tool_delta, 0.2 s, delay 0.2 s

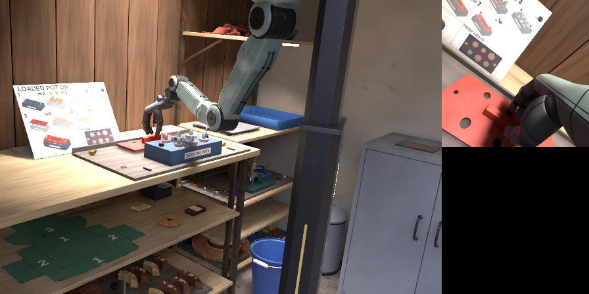R -266 452 1892, 0 100 0, -77 0 64, 28, tips 20 33 148, 31 80 150, 8 80 149, -13 48 80. Base. Camera 528, 2 25 97, 100 -8 0

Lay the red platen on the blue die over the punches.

R501500521500500500499t500499500i500499500m501500500r500500501 B500500500
